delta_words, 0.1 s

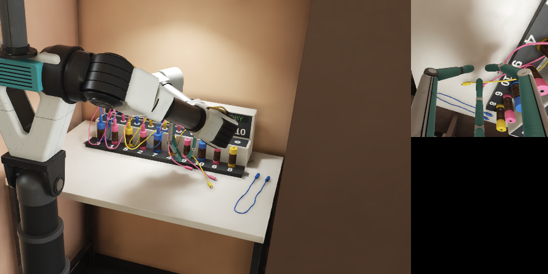R -26 780 1467, 21 96 -16, 50 4 86, 27, tips 0 -19 199, 17 10 200, -17 10 199. Base. Camera 864, 3 43 90, 100 -8 0

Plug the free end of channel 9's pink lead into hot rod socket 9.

R right 5 down 10 away 13 tipaway 1 ccw 2 tipleft 1 close 1t500500500i500500500m500500500 B500500500
